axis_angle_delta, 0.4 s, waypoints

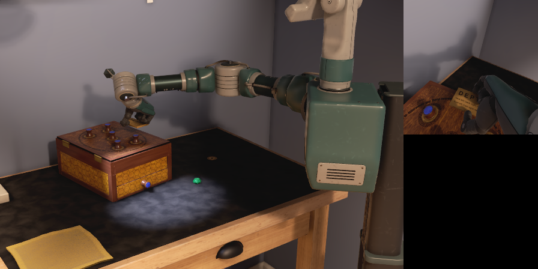R 669 -416 175, 36 -27 -89, -56 -83 2, 28, tips 16 18 107, 16 77 108, 6 45 63, -10 42 56, -22 42 51. Camera 148 1267 759, 16 -93 -34, -99 -17 0

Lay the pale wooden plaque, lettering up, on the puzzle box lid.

position: -0.1 0.1 -1.0; rotation: 0.38 0.24 -0.89 1.0; gripper: 1.3; thumb: 0.0 0.6 -0.1; index: 0.1 -0.7 -0.2; middle: 0.0 0.0 0.1; ring: 0.0 0.0 0.0; little: 0.0 0.0 0.0
